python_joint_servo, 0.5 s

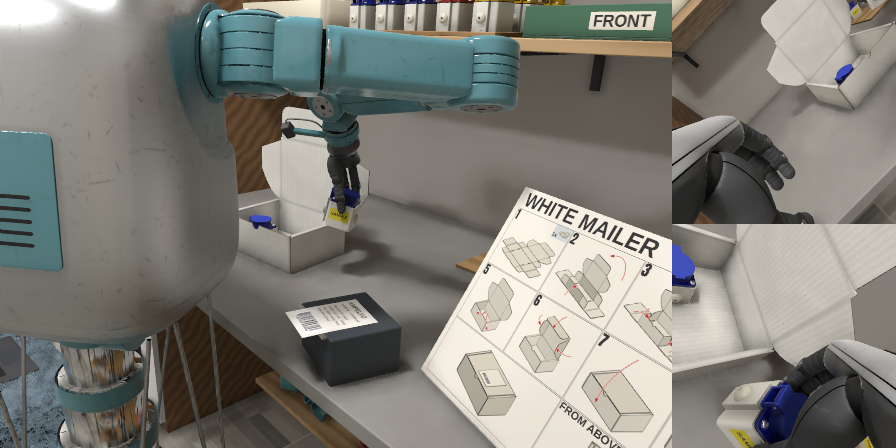R joints 84 76 -95 138 48 -78 70, 367 -307 950, -20 -12 -97, 98 -7 -19, 46, tips 16 15 124, 21 77 125, 4 76 125. L joints 131 79 -148 129 72 -21 10, 405 253 973, 12 -12 -99, -70 70 -17, 35, tips 15 -22 124, 21 -72 125, 4 -72 125. Torso joints 337. Base. Camera -638 -470 1269, 93 17 -33, 18 -98 2
right.servo_j([1.461, 1.321, -1.659, 2.413, 0.838, -1.364, 1.215])
right.gripper.move(0.046)
right.move_thumb(0.016, 0.015, 0.124)
right.move_index(0.021, 0.077, 0.125)
right.move_middle(0.004, 0.076, 0.125)
left.servo_j([2.279, 1.385, -2.579, 2.253, 1.256, -0.372, 0.166])
left.gripper.move(0.035)
left.move_thumb(0.015, -0.022, 0.124)
left.move_index(0.021, -0.072, 0.125)
left.move_middle(0.004, -0.072, 0.125)
torso.move(0.337)
base.move(0.000, 0.000, 0.000)

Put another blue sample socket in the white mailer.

right.servo_j([1.513, 0.680, -1.700, 2.115, 0.958, -1.838, 1.751])
right.gripper.move(0.032)
right.move_thumb(0.018, 0.044, 0.117)
right.move_index(0.020, 0.057, 0.121)
right.move_middle(0.004, 0.065, 0.122)
left.servo_j([2.276, 1.385, -2.580, 2.252, 1.256, -0.368, 0.165])
left.gripper.move(0.036)
left.move_thumb(0.016, -0.022, 0.124)
